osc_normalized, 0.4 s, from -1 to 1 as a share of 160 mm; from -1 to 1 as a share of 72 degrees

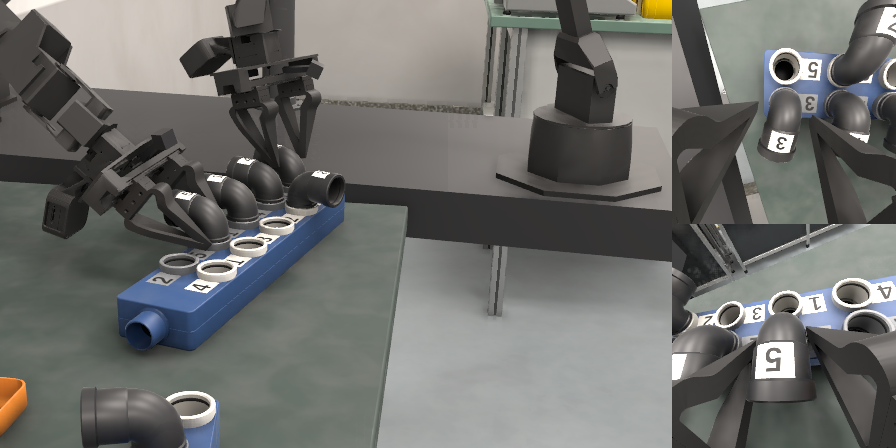R 469 105 47, 4 77 -63, 100 -6 0, 43. L 278 134 78, 11 22 -97, 93 -37 2, 50. Camera 1301 391 377, -92 -18 -34, -20 98 2

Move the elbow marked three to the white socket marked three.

[0.000, 0.000, 0.000, 0.000, 0.000, 0.000, -0.31, -0.006, -0.004, -0.081, 0.000, 0.004, 0.004, -0.50]
